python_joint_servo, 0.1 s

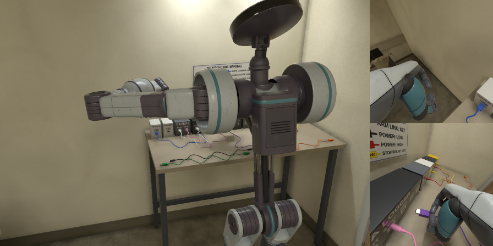R joints 70 27 -73 80 29 -108 140, 793 -200 60, 26 0 -97, -1 -100 0, 0, tips 24 46 133, 28 66 136, 9 54 85. L joints 87 58 -83 106 43 -96 125, 724 383 218, 25 -7 -97, -28 -96 -1, 4, tips 24 -41 133, 27 -76 136, 8 -54 93. Torso joints 556. Base. Camera -950 515 817, 91 -21 -36, -23 -97 -2
right.servo_j([1.224, 0.467, -1.265, 1.390, 0.504, -1.880, 2.441])
right.gripper.move(0.000)
right.move_thumb(0.024, 0.046, 0.133)
right.move_index(0.028, 0.066, 0.136)
right.move_middle(0.009, 0.054, 0.085)
left.servo_j([1.511, 1.006, -1.450, 1.848, 0.751, -1.684, 2.181])
left.gripper.move(0.004)
left.move_thumb(0.024, -0.041, 0.133)
left.move_index(0.027, -0.076, 0.136)
left.move_middle(0.008, -0.054, 0.093)
torso.move(0.556)
base.move(0.000, 0.000, 0.000)

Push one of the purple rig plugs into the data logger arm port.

right.servo_j([1.227, 0.440, -1.268, 1.341, 0.497, -1.884, 2.447])
right.move_thumb(0.024, 0.050, 0.131)
right.move_index(0.029, 0.062, 0.134)
left.servo_j([1.510, 1.006, -1.450, 1.846, 0.751, -1.682, 2.180])
left.move_thumb(0.025, -0.040, 0.133)
left.move_index(0.027, -0.076, 0.135)
left.move_middle(0.008, -0.055, 0.093)
